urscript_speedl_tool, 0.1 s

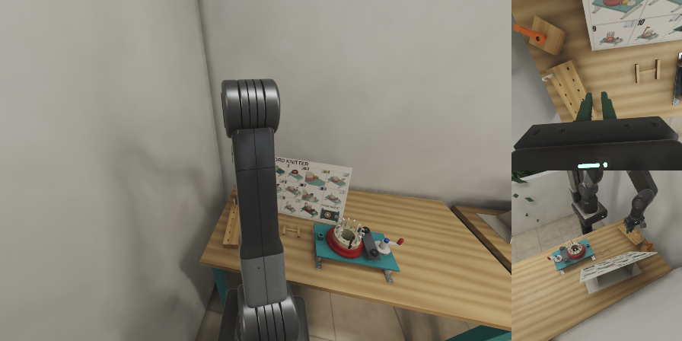R 6 570 599, 0 100 -1, 95 0 -32, 16. Base. Camera 1562, 0 57 82, 100 0 0

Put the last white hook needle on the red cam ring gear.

speedl(in_tool([0.056, -0.213, 0.055, -0.08, 0.01, -0.50]), a=5)
rq_move(218)
set_base([0.000, 0.000, 0.00])
